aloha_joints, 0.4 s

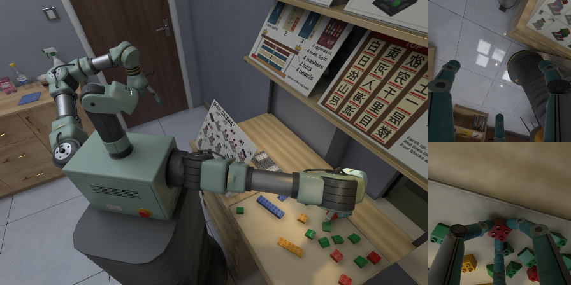R joints 52 101 -95 79 -86 58 -68, 189 -713 22, 0 1 -100, -92 -39 0, 29, tips 0 -21 145, 21 11 146, -21 11 146. L joints 112 37 -93 99 -112 120 -69, 483 180 336, 0 0 -100, 0 -100 0, 142, tips 0 82 147, 71 -41 147, -71 -41 147. Torso joints 367. Base. Camera -359 -390 944, 69 20 -70, 20 -98 -8
[1.962, 0.645, -1.625, 1.721, -1.954, 2.103, -1.200, 1.00, 0.000, 0.082, 0.147, 0.071, -0.041, 0.147, -0.071, -0.041, 0.147, 0.904, 1.755, -1.666, 1.371, -1.509, 1.017, -1.187, 0.20, 0.000, -0.021, 0.145, 0.021, 0.011, 0.146, -0.021, 0.011, 0.146, 0.367, 0.000, 0.000, 0.000]

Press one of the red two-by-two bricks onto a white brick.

[1.962, 0.646, -1.625, 1.722, -1.954, 2.103, -1.200, 1.00, 0.000, 0.082, 0.147, 0.071, -0.041, 0.147, -0.071, -0.041, 0.147, 0.901, 1.792, -1.600, 1.412, -1.561, 1.084, -1.179, 0.09, 0.000, 0.000, 0.134, -0.009, -0.004, 0.127, 0.008, -0.004, 0.128, 0.367, 0.000, 0.000, 0.000]
